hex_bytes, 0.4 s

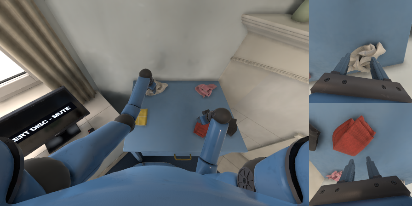R 307 674 324, 0 93 37, -94 13 -32, 36. L -28 694 588, 11 95 28, -85 -5 53, 59. Base. Head 0 56. Camera 948, 0 83 56, 100 0 0

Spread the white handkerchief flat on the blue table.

8008008008008008009E47EA7F782281382DB4270F800800800800800
